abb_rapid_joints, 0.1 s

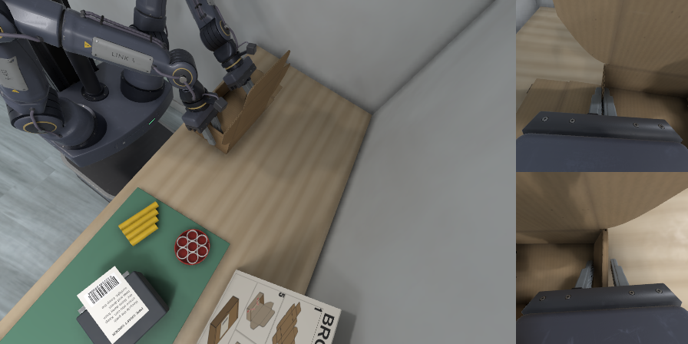R joints -57 30 -20 93 -25 48 45, 478 50 828, 46 9 -88, 12 -99 -4, 32. L joints -12 -3 -7 125 -81 21 70, 484 261 832, 79 8 -61, 10 -99 0, 2. Torso joints 249. Base. Camera 688 -296 1461, -6 47 -88, 80 55 24
T_ROB_R: MoveAbsJ [-57.1,30.2,-19.7,92.6,-24.6,48.1,44.6], vmax, fine, tool0;
T_ROB_R: g_MoveTo 31.5;
T_ROB_L: MoveAbsJ [-11.8,-2.7,-7.1,124.7,-81.4,20.9,70.5], vmax, fine, tool0;
T_ROB_L: g_MoveTo 2.1;
Set_torso [248.8];
Set_base [0.0,0.0,0.0];

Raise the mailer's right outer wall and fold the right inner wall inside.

T_ROB_R: MoveAbsJ [-59.3,30.0,-22.0,94.2,-28.0,47.6,47.7], vmax, fine, tool0;
T_ROB_R: g_MoveTo 7.4;
T_ROB_L: MoveAbsJ [-11.4,-2.3,-7.3,125.8,-86.5,20.4,75.7], vmax, fine, tool0;
T_ROB_L: g_MoveTo 0.0;
Set_torso [247.9];
Set_base [0.0,0.2,0.0];
